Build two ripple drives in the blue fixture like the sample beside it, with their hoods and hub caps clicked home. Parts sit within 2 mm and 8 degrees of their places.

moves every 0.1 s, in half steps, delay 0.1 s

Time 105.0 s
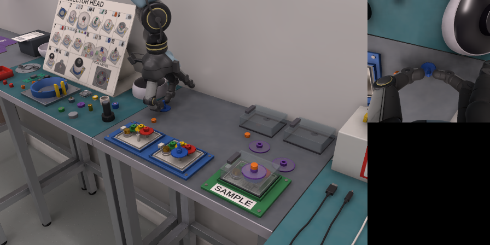C531 R481635495503600504550495586016t500479658i530625657m500518660r470625657e431463467

Rt500505500m500495500
Rt500505500m500495500
Rt500504500m500495500
Rt500499499m500499499
Rt500501498i500499501m500496497r500499501
Rt500503497i500495504m500493496r500495504
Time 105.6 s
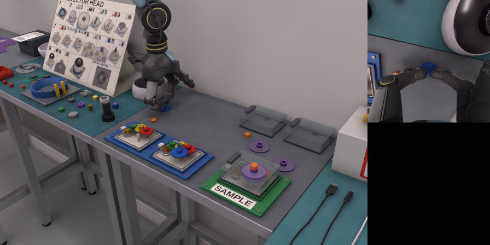C531 R481634495503600504550495586007t500484659i530625657m500513661r470625657e431463467

Rt500504497i500491508m500493496r500491508
hold
Rt500505497i500492506m500492496r500492506
Ri500492506r500492506
Ri500492505r500492506
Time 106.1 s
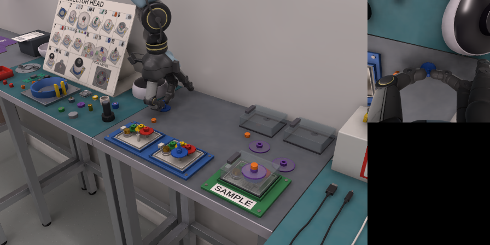C531 R481635495503600504550495586007t500483658i530616664m500513660r470617664e431463467

Ri500492505r500492505
R500492500r500497502
R498480499i500494504r500499501
R497460492i500494503r500498501
R494442478500496500500i500496502r500499500
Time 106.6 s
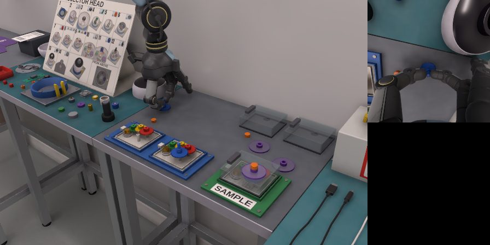C531 R481633495503600504550495586007t500483658i530605672m500513660r470608671e430462467

R487436452500492500500
R476446419498488499500i500497501r500506496
R467466394497486501500
R462486384499484502500
R462498379499484502500i500497501
